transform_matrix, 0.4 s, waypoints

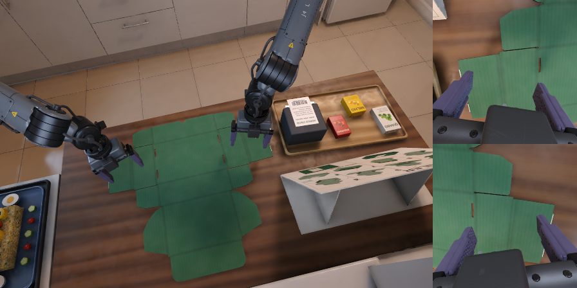R 433 -103 862, 10 15 -98, 32 -94 -11, 94. L 411 300 862, 11 -13 -98, -22 -97 11, 94. Base. Camera 806 183 1594, -49 2 -87, 16 98 -7
right matrix: 0.944 0.316 0.098 0.433 0.300 -0.943 0.148 -0.103 0.139 -0.110 -0.984 0.862; gripper: 0.094
left matrix: 0.968 -0.223 0.111 0.411 -0.208 -0.969 -0.135 0.300 0.137 0.108 -0.985 0.862; gripper: 0.094
base: 0.000 0.000 0.000

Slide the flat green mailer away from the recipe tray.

right matrix: 0.943 0.319 0.096 0.432 0.304 -0.942 0.142 -0.102 0.136 -0.105 -0.985 0.826; gripper: 0.057
left matrix: 0.969 -0.224 0.108 0.409 -0.209 -0.969 -0.134 0.299 0.135 0.108 -0.985 0.826; gripper: 0.054
